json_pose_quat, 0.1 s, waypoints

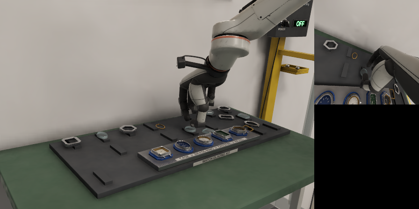R 581 404 38, 0 0 -100, 100 1 0, 15, tips 24 41 155, 25 92 156, 9 61 106, -14 57 93, -30 56 84. Base. Camera -233 758 370, 91 -28 -30, -28 -96 5
{"arm": {"position": [0.581, 0.404, 0.038], "rotation": [0.000, 0.704, 0.710, -0.001], "gripper": 0.015, "thumb": [0.024, 0.041, 0.155], "index": [0.025, 0.092, 0.156], "middle": [0.009, 0.061, 0.106], "ring": [-0.014, 0.057, 0.093], "little": [-0.030, 0.056, 0.084]}, "base": [0.000, 0.000, 0.000]}

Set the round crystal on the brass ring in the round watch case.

{"arm": {"position": [0.580, 0.404, 0.025], "rotation": [0.000, 0.707, 0.708, 0.000], "thumb": [0.024, 0.041, 0.154], "index": [0.025, 0.092, 0.157], "middle": [0.009, 0.062, 0.105]}}
